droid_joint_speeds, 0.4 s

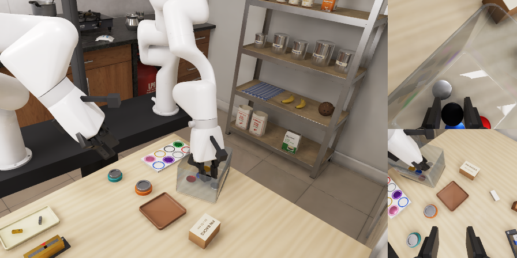R joints -62 54 110 119 121 -52 -164, 490 -175 985, 38 45 -81, 77 -64 0, 37. L joints 43 22 -19 127 16 13 -5, 570 116 806, 33 -10 -94, -29 -96 0, 31. Camera 1045 -420 1399, -61 59 -52, 66 75 7

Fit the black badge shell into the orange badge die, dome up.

[0.00, 0.00, 0.00, 0.00, 0.00, 0.00, 0.00, 0.58, 0.05, -0.07, -0.06, 0.00, -0.06, 0.07, 0.05, 0.69]
